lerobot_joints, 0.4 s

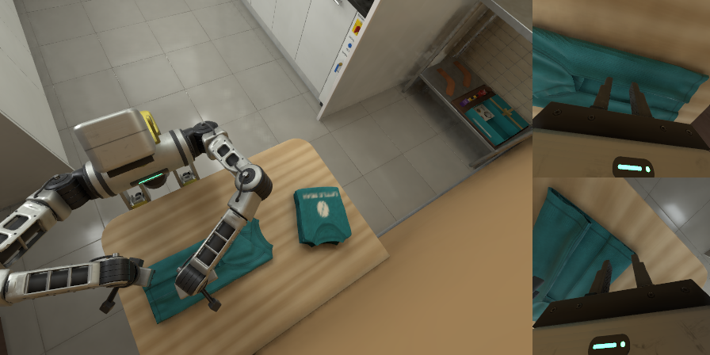R joints 124 44 -112 122 -68 80 -70, 354 -151 853, 1 0 -100, -62 -78 0, 35. L joints 117 8 -112 81 -60 79 65, 456 0 853, -1 0 -100, 1 -100 0, 31. Torso joints 229. Base. Camera 534 68 1768, -30 30 -91, 49 86 12
{"right_j1.pos": 124.1, "right_j2.pos": 43.7, "right_j3.pos": -112.2, "right_j4.pos": 121.5, "right_j5.pos": -68.4, "right_j6.pos": 79.9, "right_j7.pos": -70.4, "right_grip.pos": 32, "left_j1.pos": 116.9, "left_j2.pos": 8.4, "left_j3.pos": -112.2, "left_j4.pos": 81.0, "left_j5.pos": -60.1, "left_j6.pos": 78.7, "left_j7.pos": 64.6, "left_grip.pos": 28, "t1.pos": 229.0, "forward.pos": 0.0, "left.pos": 0.0, "turn_left.pos": 0.0}

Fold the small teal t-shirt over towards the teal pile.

{"right_j1.pos": 122.9, "right_j2.pos": 43.8, "right_j3.pos": -111.3, "right_j4.pos": 122.3, "right_j5.pos": -69.1, "right_j6.pos": 80.0, "right_j7.pos": -85.9, "right_grip.pos": 32, "left_j1.pos": 114.6, "left_j2.pos": -0.4, "left_j3.pos": -110.9, "left_j4.pos": 71.2, "left_j5.pos": -59.4, "left_j6.pos": 80.1, "left_j7.pos": 64.6, "left_grip.pos": 28, "t1.pos": 227.8, "forward.pos": -0.1, "left.pos": 0.0, "turn_left.pos": 0.0}
